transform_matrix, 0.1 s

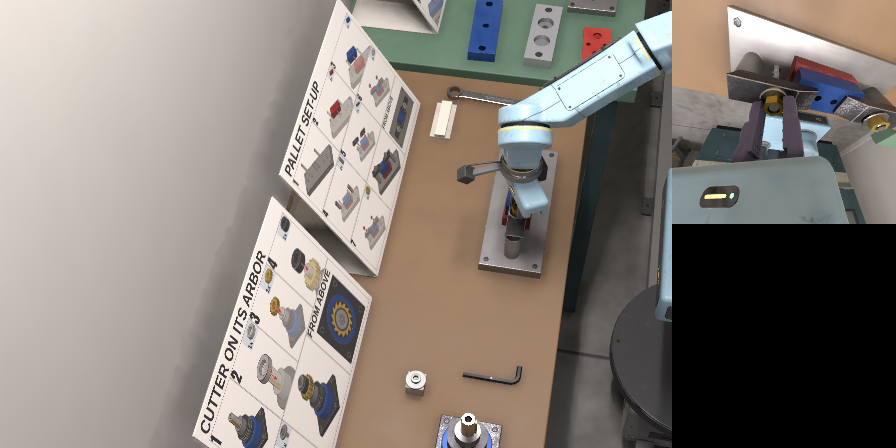R 465 206 113, 1 -1 -100, 47 -88 1, 21. Base. Camera 419 1350 1617, 19 -56 -81, -97 -22 -7
matrix: 0.883 0.468 0.008 0.465 0.468 -0.883 -0.006 0.206 0.005 0.010 -1.000 0.113; gripper: 0.021
base: 0.000 0.000 0.000

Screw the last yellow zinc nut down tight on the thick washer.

matrix: 0.676 0.736 0.002 0.470 0.736 -0.676 0.001 0.207 0.002 0.001 -1.000 0.114; gripper: 0.036
